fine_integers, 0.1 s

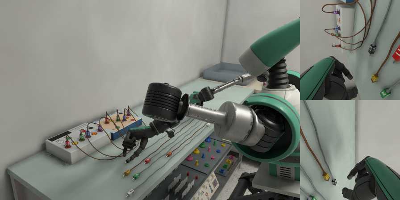R 527 -401 882, 2 -78 -62, 100 3 0, 12, tips 15 28 124, 15 65 125, 6 44 75, -10 40 67, -22 39 59. L 509 274 883, -3 78 -62, -100 -4 0, 11, tips 15 -28 124, 15 -65 125, 6 -44 74, -10 -41 66, -22 -40 59. Base. Camera -40 919 1419, 54 -77 -34, -82 -58 2
52661,-40148,88192,16606,17052,-7998,1166,1514,2789,12440,1547,6547,12528,583,4362,7456,-1001,4044,6665,-2157,3941,5936,50853,27366,88261,-17271,16520,8275,1103,1519,-2844,12425,1520,-6515,12506,631,-4380,7437,-1014,-4051,6610,-2157,-3951,5925,0,0,0

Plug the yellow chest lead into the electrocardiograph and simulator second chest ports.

52810,-40202,84649,16188,16704,-8335,1174,1514,2798,12440,1502,6615,12561,570,4362,7466,-1004,4053,6712,-2133,3931,5921,50936,27334,84566,-16900,16110,8597,1089,1508,-2859,12423,1509,-6554,12491,623,-4342,7402,-1017,-4055,6587,-2131,-3938,5848,7,11,-2
